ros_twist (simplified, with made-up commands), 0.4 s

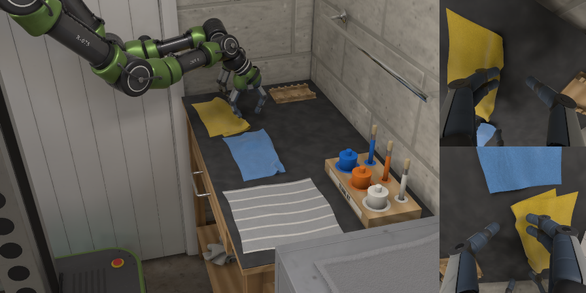R 661 78 859, 1 0 -100, -100 4 -1, 44, tips 0 -31 145, 12 30 146, -12 30 147. L 657 243 859, -1 0 -100, 94 34 -1, 44, tips 0 31 145, 12 -30 147, -12 -30 146. Base. Camera 279 -1358 1649, 16 83 -53, 97 -22 -5

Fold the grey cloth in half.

right_twist: {linear: {x: -0.025, y: -0.128, z: 0.018}, angular: {x: 0.00, y: 0.02, z: -0.09}}
right_gripper: {position: 0.044}
right_thumb: {thumb_x: 0.000, thumb_y: 0.000, thumb_z: 0.000}
right_index: {index_x: 0.000, index_y: 0.000, index_z: 0.000}
right_middle: {middle_x: 0.000, middle_y: 0.000, middle_z: 0.000}
left_twist: {linear: {x: -0.021, y: -0.121, z: 0.018}, angular: {x: 0.00, y: 0.00, z: -0.12}}
left_gripper: {position: 0.044}
left_thumb: {thumb_x: 0.000, thumb_y: 0.000, thumb_z: 0.000}
left_index: {index_x: 0.000, index_y: 0.000, index_z: 0.000}
left_middle: {middle_x: 0.000, middle_y: 0.000, middle_z: 0.000}
cmd_vel: {linear: {x: 0.000, y: 0.000}, angular: {z: 0.000}}
